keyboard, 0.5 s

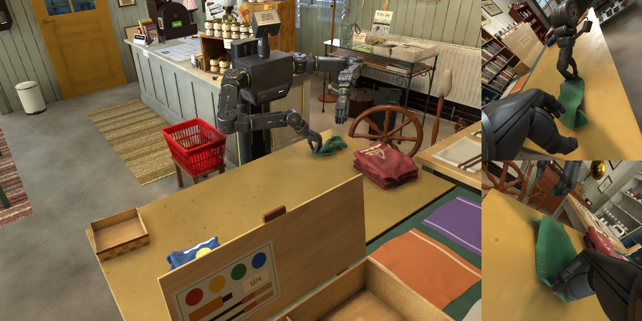R 285 867 1496, 4 100 0, 99 -4 -13, 0, tips 13 33 105, 18 43 106, 4 42 105, -11 39 102, -23 39 92. L 425 786 1637, -1 100 0, 35 0 94, 44, tips 13 -11 105, 17 -67 105, 3 -68 105, -10 -69 102, -23 -69 91. Base. Camera 888, -4 52 86, 100 8 0

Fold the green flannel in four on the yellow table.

R> d4 r38 w2
